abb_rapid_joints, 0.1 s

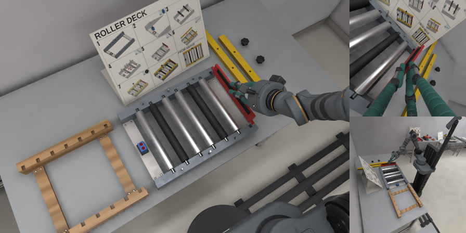R joints 93 -87 24 132 -10 -22 105, 526 -187 978, 68 1 -73, 73 2 68, 15. Torso joints 766. Base. Camera 252 252 1783, 32 -23 -92, -49 -87 5
MoveAbsJ [93.3,-86.5,23.8,132.2,-10.1,-22.4,104.6], vmax, fine, tool0;
g_MoveTo 15.1;
Set_torso [766.5];
Set_base [0.0,0.0,0.0];

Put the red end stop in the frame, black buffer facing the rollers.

MoveAbsJ [93.0,-86.0,23.8,132.2,-11.5,-22.3,105.6], vmax, fine, tool0;
g_MoveTo 8.2;
Set_base [0.0,-0.1,0.0];
